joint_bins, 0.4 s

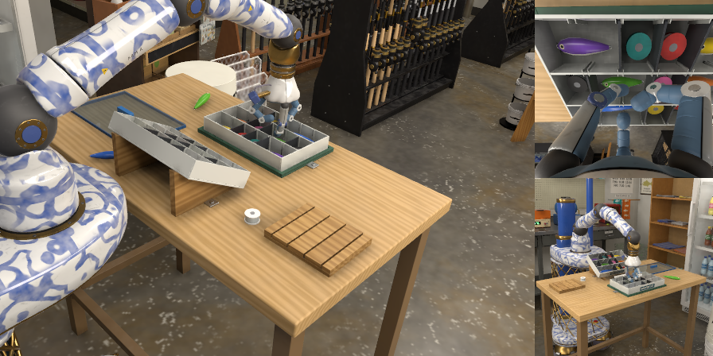R joints 4 58 8 60 -7 63 -56, 669 2 47, 1 1 -100, 51 86 1, 9, tips 0 0 147, 16 10 108, -16 9 109. Torso joints 502. Base. Camera -218 -768 647, 63 56 -53, 69 -72 6

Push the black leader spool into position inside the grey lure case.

130 120 129 125 129 139 126 17 128 128 128 128 128 128 128 128 128 128 128 128 128
